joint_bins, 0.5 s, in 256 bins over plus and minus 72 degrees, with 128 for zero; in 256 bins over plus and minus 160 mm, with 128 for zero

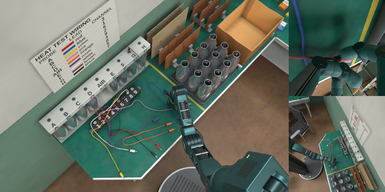R joints 45 35 70 7 -105 92, 375 -395 8, -39 -38 -84, -59 -59 55, 23, tips 0 29 105, 13 8 136, -13 8 136. Torso joints 588. Base. Camera 283 219 1505, 20 -33 -92, -85 -53 1

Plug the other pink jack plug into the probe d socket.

128 129 134 128 121 129 14 128 128 128 128 128 128 128 128 128 128 128 128 128
